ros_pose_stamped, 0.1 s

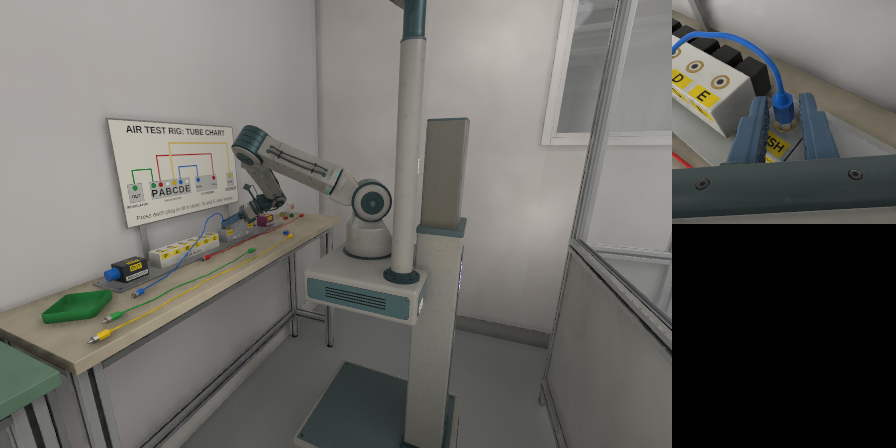R 663 -10 79, 68 60 -42, 66 -75 -1, 23. Base. Camera -230 847 376, 42 -87 -25, -90 -43 -1
pose: {position: {x: 0.6628, y: -0.0105, z: 0.0790}, orientation: {x: -0.789, y: -0.298, z: -0.502, w: 0.193}}
gripper: {position: 0.0229}
base: {forward: 0.0000, left: 0.0000, turn_left: 0.000}

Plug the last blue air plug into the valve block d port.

pose: {position: {x: 0.6628, y: -0.0106, z: 0.0787}, orientation: {x: -0.789, y: -0.298, z: -0.502, w: 0.193}}
